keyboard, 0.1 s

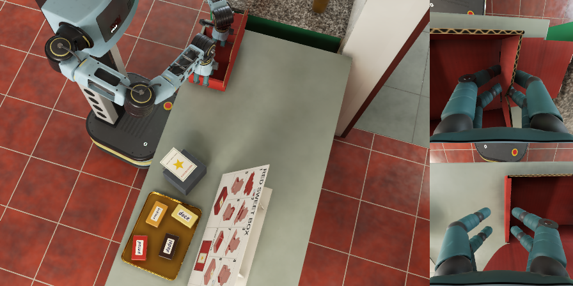R -42 1584 860, 0 100 0, 30 0 95, 34, tips 19 -25 131, 19 25 131, -19 25 131, -19 -24 131. L 21 1666 1084, -2 98 21, 30 -20 93, 0, tips 18 6 130, 19 -6 130, -19 -4 130, -19 9 131. Base. Camera 1685, 0 94 35, 100 0 0

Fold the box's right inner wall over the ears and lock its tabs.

R> f5 s2
